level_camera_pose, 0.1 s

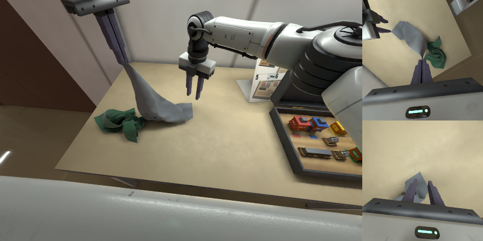R 57 383 422, 0 100 0, 82 0 -57, 36. L -180 192 369, 0 100 0, -55 0 -83, 2. Base. Head 6 54. Camera 1267, 0 81 58, 100 0 0
R514596356500600500582500443036 L455548342500600500445500417002 B500500500 E500500

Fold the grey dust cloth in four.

R512598356500600500581500442036 L454550342500600500448500414000
